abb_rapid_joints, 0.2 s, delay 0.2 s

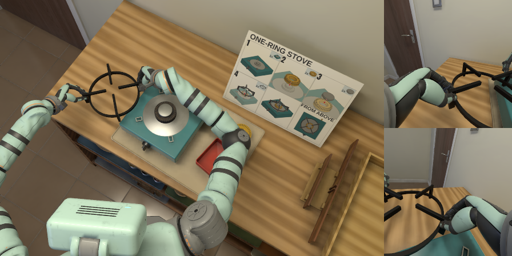R joints 58 51 -33 88 -137 70 -148, 638 -187 143, 3 50 -86, 100 -7 -1, 2, tips 13 33 104, 15 47 105, 4 48 105. L joints 76 41 -61 74 88 -40 67, 656 15 141, -6 -70 -71, -100 8 0, 2, tips 14 -30 104, 19 -45 106, 5 -45 105. Torso joints 227. Base. Camera -35 -167 1340, 35 -11 -93, -31 -95 0
T_ROB_R: MoveAbsJ [57.8,51.3,-33.3,87.9,-137.1,70.1,-147.6], vmax, fine, tool0;
T_ROB_R: g_MoveTo 2.1;
T_ROB_R: Set_thumb [12.6,32.6,103.9];
T_ROB_R: Set_index [14.8,47.0,104.6];
T_ROB_R: Set_middle [3.7,47.5,104.9];
T_ROB_L: MoveAbsJ [75.8,40.7,-60.9,74.5,88.4,-39.9,67.1], vmax, fine, tool0;
T_ROB_L: g_MoveTo 2.0;
T_ROB_L: Set_thumb [13.5,-30.4,104.2];
T_ROB_L: Set_index [18.6,-44.7,105.6];
T_ROB_L: Set_middle [5.0,-45.2,104.5];
Set_torso [227.0];
Set_base [0.0,0.0,0.0];

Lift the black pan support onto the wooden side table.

T_ROB_R: MoveAbsJ [60.7,41.2,-39.4,74.8,-138.7,60.8,-147.2], vmax, fine, tool0;
T_ROB_R: g_MoveTo 0.0;
T_ROB_R: Set_thumb [16.1,59.6,89.9];
T_ROB_R: Set_index [15.8,28.0,95.6];
T_ROB_R: Set_middle [3.9,37.6,99.8];
T_ROB_L: MoveAbsJ [70.5,36.2,-56.1,59.2,100.7,-38.5,42.8], vmax, fine, tool0;
T_ROB_L: g_MoveTo 0.0;
T_ROB_L: Set_thumb [16.8,-59.1,89.5];
T_ROB_L: Set_index [16.1,-24.5,94.4];
T_ROB_L: Set_middle [4.4,-36.2,99.2];
